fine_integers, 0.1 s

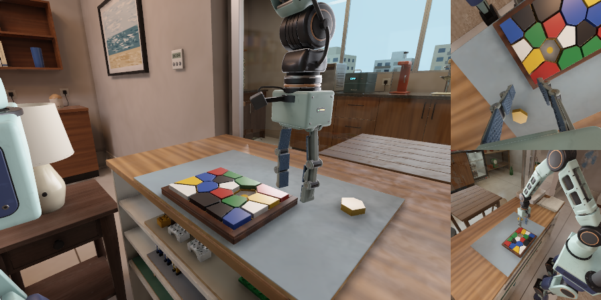R 487 -94 71, 0 0 -100, 26 97 0, 59. Base. Camera 105 -328 271, 62 73 -29, 76 -66 -2
48711,-9369,7056,-4105,-31112,-43,5942,0,0,0

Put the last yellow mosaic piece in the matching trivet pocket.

52744,-12478,6956,-5338,-31012,-77,5941,-5,4,0
